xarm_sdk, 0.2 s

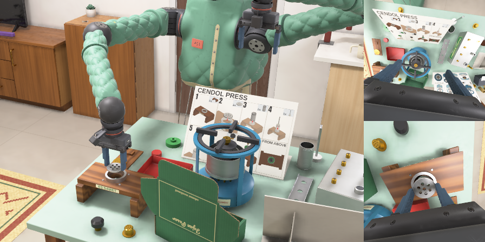R 982 65 140, 0 0 -100, 9 -100 0, 55. L 618 415 516, 0 0 -100, 0 100 0, 110. Base. Camera 2047 895 992, -78 -42 -45, -48 88 1
right.set_servo_cartesian([981.6, 65.0, 140.5, 179.9, 0.3, 5.1])
right.set_gripper_position(422)
left.set_servo_cartesian([617.9, 414.8, 516.1, -179.9, -0.1, -179.9])
left.set_gripper_position(850)
base.move(0.0, 0.0, 0.0)

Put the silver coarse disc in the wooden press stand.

right.set_servo_cartesian([981.5, 65.9, 133.8, 179.9, 0.2, 5.1])
right.set_gripper_position(345)
left.set_servo_cartesian([617.8, 414.9, 515.9, -180.0, -0.1, -179.9])
base.move(0.1, -0.1, 0.0)
